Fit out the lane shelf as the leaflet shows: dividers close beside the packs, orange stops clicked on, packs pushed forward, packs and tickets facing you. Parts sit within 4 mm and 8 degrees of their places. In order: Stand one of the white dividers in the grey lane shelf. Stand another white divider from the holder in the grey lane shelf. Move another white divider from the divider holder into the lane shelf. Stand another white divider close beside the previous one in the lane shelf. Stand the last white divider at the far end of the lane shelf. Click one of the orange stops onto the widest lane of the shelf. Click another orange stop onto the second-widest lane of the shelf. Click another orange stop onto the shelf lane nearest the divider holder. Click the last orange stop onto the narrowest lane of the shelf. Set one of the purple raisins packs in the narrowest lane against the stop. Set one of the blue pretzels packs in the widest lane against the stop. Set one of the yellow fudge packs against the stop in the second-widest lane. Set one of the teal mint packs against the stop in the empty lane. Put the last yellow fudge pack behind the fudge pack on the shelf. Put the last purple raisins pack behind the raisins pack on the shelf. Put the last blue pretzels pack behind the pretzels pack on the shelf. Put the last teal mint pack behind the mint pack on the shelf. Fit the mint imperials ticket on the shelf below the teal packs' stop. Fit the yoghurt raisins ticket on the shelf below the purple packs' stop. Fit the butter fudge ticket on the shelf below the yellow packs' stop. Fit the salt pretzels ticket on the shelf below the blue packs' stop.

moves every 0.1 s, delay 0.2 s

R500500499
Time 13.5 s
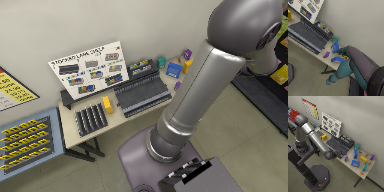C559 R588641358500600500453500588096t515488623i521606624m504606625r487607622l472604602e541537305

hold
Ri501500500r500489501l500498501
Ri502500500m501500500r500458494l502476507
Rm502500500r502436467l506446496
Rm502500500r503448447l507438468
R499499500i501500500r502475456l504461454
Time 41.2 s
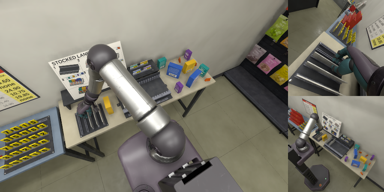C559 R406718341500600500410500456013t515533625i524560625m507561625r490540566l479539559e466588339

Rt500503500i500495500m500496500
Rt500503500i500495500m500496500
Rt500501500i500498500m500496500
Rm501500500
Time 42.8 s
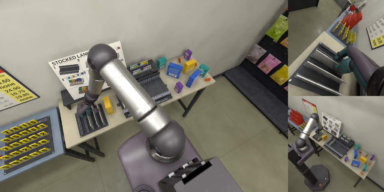C559 R406716341500600501410500456000t515540624i524554625m506554625r490540559l479540554e467587339

R516444508
R530450514499500500500
R544466523r500501499l500501499
R554482529
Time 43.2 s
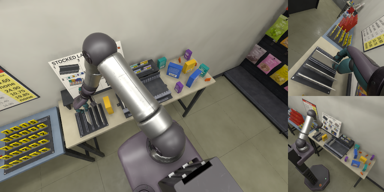C559 R409698343500600501410500456000t515540624i524554625m506554625r490541557l478541552e470573333

R559494532499501500500e529491515
R560497533499501501500e528495516
R560498532
R560498532
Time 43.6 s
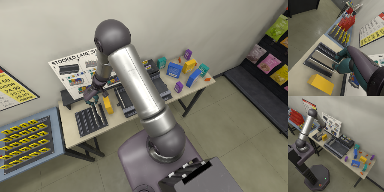C559 R427692352499600500410499457000t515540624i524554625m506554625r490542556l478542551e480565334

R560499532
R560498532500500501500e527502515
R560498532e526503514
R560498532499501501500e525505514
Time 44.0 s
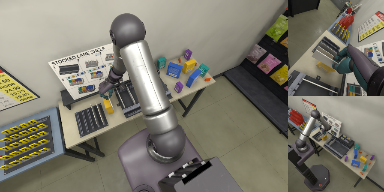C559 R447691363498600499410498457000t515540624i524554625m506554625r490542556l478542551e490564340

R560499532e526507515
R560499532e526509515
R560499532e526510515
R560499532500501501500e526512515
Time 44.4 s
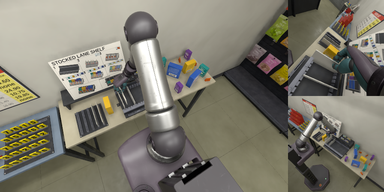C559 R467691375497600499409497458000t515540624i524554625m506554625r490542556l478542551e500565345

R560500532e526515516
R558505531
R549516526
R537528519500500500500
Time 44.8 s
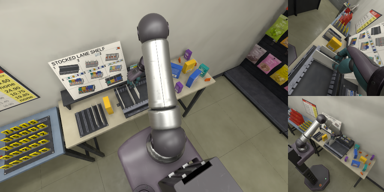C559 R487691386496600499409496459000t515540624i524554625m506554625r490542556l478542551e509569350

R521532511
R510528505
R503517501
hold
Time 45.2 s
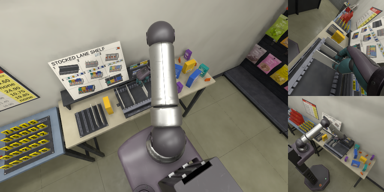C559 R499700393496600498409495459000t515540624i524554625m506554625r490542556l478542551e516578356

hold
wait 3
R499499498
hold
R499499498
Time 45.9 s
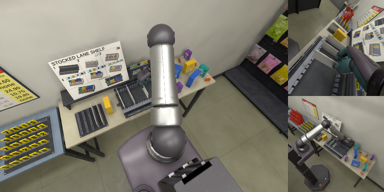C559 R500703393496600498409496459000t515540624i524554625m506554625r490542556l478542551e517582358

hold
hold
R500507499502499501500
R499513499503499502500
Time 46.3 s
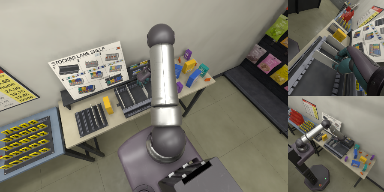C559 R499703393496600499409496459000t515540624i524554625m506554625r490542556l478542551e517581358

R499516499e500512505
R500513500
R500511500
R500510501
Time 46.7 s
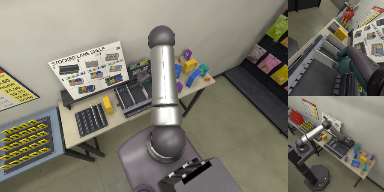C559 R499707393494600501409495458000t515540624i524554625m506554625r490542556l478542551e518584359

R499509501501501500500
R499509501
R499509501501500500500
R500509501500498500500
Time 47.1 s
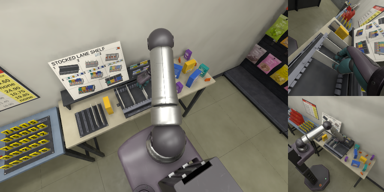C559 R499711393494600501409495458000t515540624i524554625m506554625r490542556l478542551e517587360

R500509501499498499500
R500510499497499499500
R500508499
R501506499
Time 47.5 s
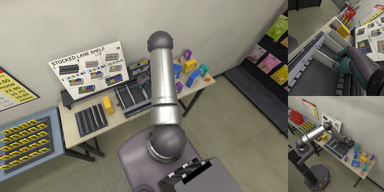C559 R499714394495600501410495457000t515540624i524554625m506554625r490542556l478542551e517590361

hold
hold
hold
Rt501508498i499495499m500495498
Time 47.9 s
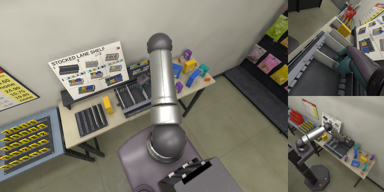C559 R499716394495600499410495457000t515540624i524554625m506554625r490542556l478542551e517593362

R500499499t500503499i500498499m500498499
Rt500499500i500501500m500501500
R500499498t500497500i500504500m500504500
Rt500495500i500505500m500505500
Rt500496500
Ri500504500m500503500r500498502l500499501
Rt500498500r500498506l501498505
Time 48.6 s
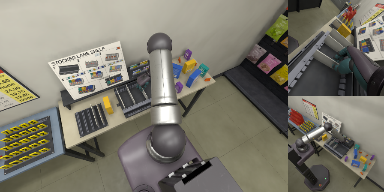C559 R499716394495600499410495457005t515537624i524557625m507557625r490542556l478542551e517593362

Rl500499504
R500497499l501498504
R500489499r500500502l501498503
R500478499r500500502l501499503
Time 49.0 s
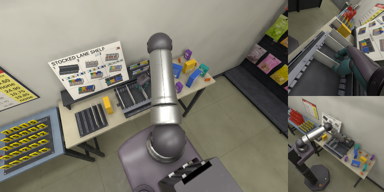C559 R499716394495600499410495457012t515534624i524561625m507560625r490540561l478540555e517593362

R498463498r500500502
R494454495r500500502e491464485
R479458486r500500502l500500501
R463470477500500499500l500500501
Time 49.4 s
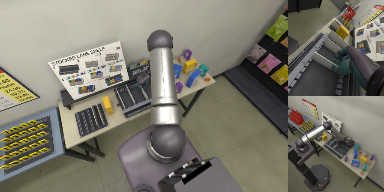C559 R499710394495600499410495457012t515533624i524561625m507560625r490540564l479539558e517587360

R449485470l500500501
R444495466500500499500
R442500465500500499500r500500501e470488487
R442502465500500499500e469491487
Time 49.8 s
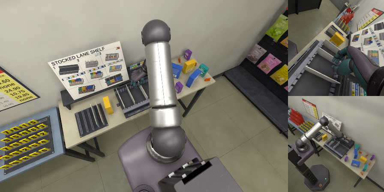C559 R488698388496600499410496457012t515533624i524561625m507560625r490540565l479539559e511575354

R442502465e469493487
R442503464e471494488
R442502464500500499500
R442502465
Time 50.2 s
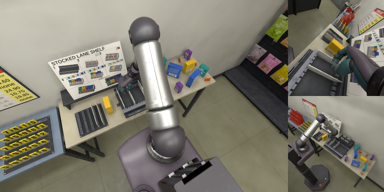C559 R468699376497600499410497457012t515533624i524561625m507560625r490540566l479539559e501571349

R442502466
R443502465501499500500e470501486
R443502465
R443502465501499499500
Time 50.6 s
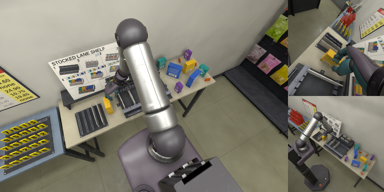C559 R448700364498600499410498457012t515533624i524561625m507560625r490540566l479539559e491570345

R443504466
R445507467e467511484
R455519472
R468530480500500500500
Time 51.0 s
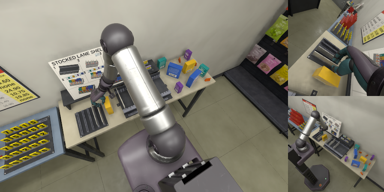C559 R428701353500600500410500456012t515533624i524561625m507560625r490540566l479539559e480571340

R484533489
R494528496
R500516499
R501507500
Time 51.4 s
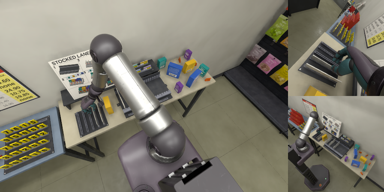C559 R415709345501600500410500456012t515533624i524561625m507560625r490540566l479539559e472579339

hold
hold
hold
hold
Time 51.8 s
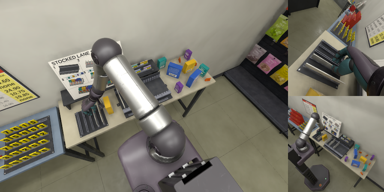C559 R414714345500600500410500456012t515533624i524561625m507560625r490540566l479539559e471583341

R502499499
R503499500
R503499500
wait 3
R502507500
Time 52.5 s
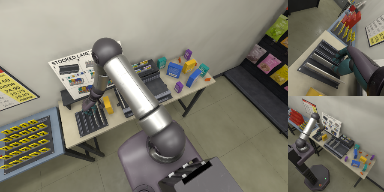C559 R415714345500600500410500456012t515533624i524561625m507560625r490540566l479539559e471583341

R502515500
R502521500
R502520500t500504501i500495500m500496501
R501514500
Rt500505500i500494500m500495500
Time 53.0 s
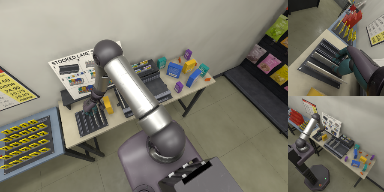C559 R415718345500600500410500456012t515533624i524561625m507560625r490540566l479539559e471587342

R501502499t500506500i500494500m500494500
Rt500506500i500494500m500494500
Rt501505498i499498499m500498499r500500499
Rt501510496i498497498m499497497r500500497l500501498
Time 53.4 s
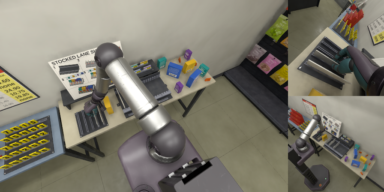C559 R415722345500600500410500456002t515538625i524555626m507555626r490540566l479539559e471590344

Rt502514494i498495497m499495496l501500497
Rr500500497
Ri499493497m499493497r500500497l501500498
Rt501512496l500500498
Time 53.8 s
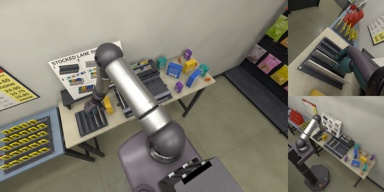C559 R415722345500600500410500456000t515540624i523554626m506554625r490540564l479540558e471590344

Rr500500497l500500498
R502497500r500500497l500500498e497498497
R502490500
R502481499m500494497r499501497l500501498
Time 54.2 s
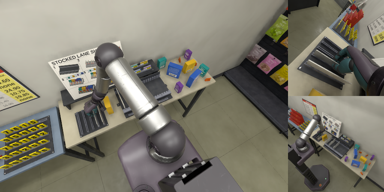C559 R415722345500600500410500456000t515540624i524554625m506554625r491540561l479539555e471590344

R502471499
R502463499
R502452500r500501499l500501498
R506443502e508455477
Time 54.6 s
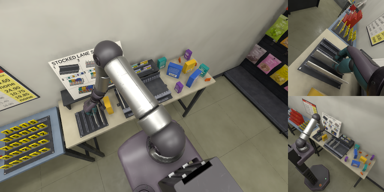C559 R415717345500600500410500456000t515540624i524554625m506554625r490541558l479540553e471585342

R519444509e516455479
R534452517r500501499l500501500e523462487
R549470526499501500500e529475500
R557484531499501501500e530486509
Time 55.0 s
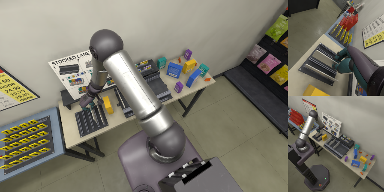C559 R417699346500600500410500456000t515540624i524554625m506554625r490541557l478541551e475571335

R561495533
R562498533
R562498533
R562498533500500501500e528501515
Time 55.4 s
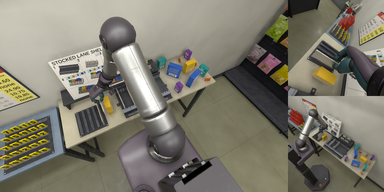C559 R434692356499600500410499457000t515540624i524554625m506554625r490542556l478542551e485564337

R562499533e527503515
R562499533499501501500e526505515
R562499533e527507515
R562498533e527509515
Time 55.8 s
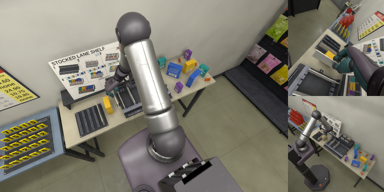C559 R455691367498600500410498457000t515540624i524554625m506554625r490542556l478542551e495564342

R562499533e527511515
R562499533500501501500e527512515
R562499532e527515515
R562499532e527517515
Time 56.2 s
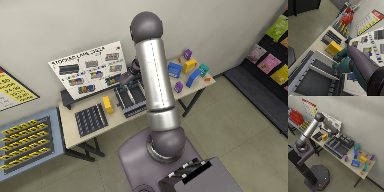C559 R476691379497600499409497458000t515540624i524554625m506554625r490542556l478542551e505566347

R562500532e528519515
R559504531499500500500e528524517
R551515527e526531519
R539527521e521537519
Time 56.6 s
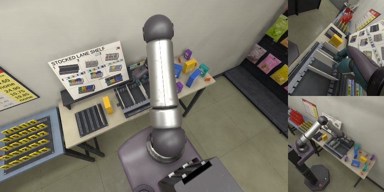C559 R497691391496600499409496459000t515540624i524554625m506554625r490542556l478542551e515571352

R524532512e514534516
R511528505e507526511
R503517501e503515506
R500508499e501507503
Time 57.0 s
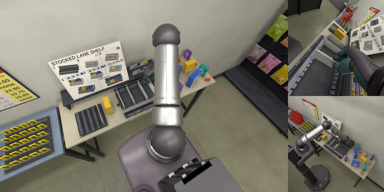C559 R512698399496600497409495459000t515540624i524554625m506554625r490542556l478542551e522583358

Re500502501
hold
hold
hold
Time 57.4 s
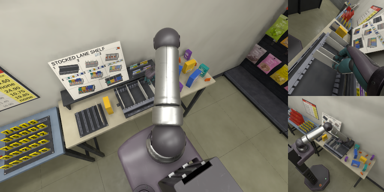C559 R513703399496600498409496459000t515540624i524554625m506554625r490542556l478542551e523587360

hold
R499499498
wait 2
R499499499
hold
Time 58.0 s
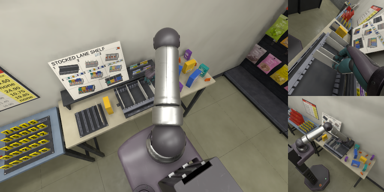C559 R513703399496600498409496459000t515540624i524554625m506554625r490542556l478542551e523586360

hold
R499507499503499500500
R499514499506498499500
R499517498506498499500
R499513499
R500510500501500500500
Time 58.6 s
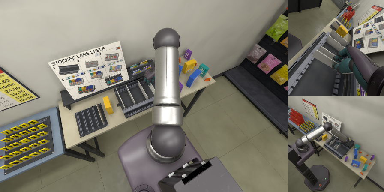C559 R513705399496600501409497458000t515540624i524554625m506554625r490542556l478542551e523587360

R500509501501501500500
R500510502
R499510502
R499509501
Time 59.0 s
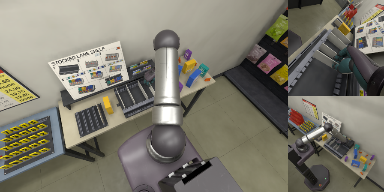C559 R512710400497600504410499457000t515540624i524554625m506554625r490542556l478542551e523589361

R500508501500499500500
R500509500498499500500
R500510499498499499500e495514504
R500509499498500499500
